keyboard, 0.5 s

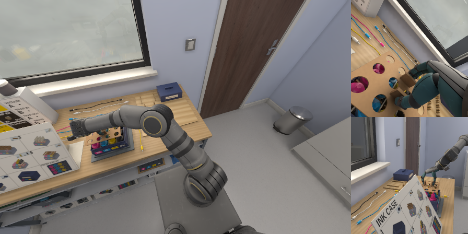R -409 550 361, -3 100 8, -33 -8 94, 45, tips 13 9 104, 20 66 105, 6 67 105. Base. Camera 711, 0 78 63, 100 0 0

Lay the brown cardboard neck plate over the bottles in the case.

> a1 f12 w3 q1 x15
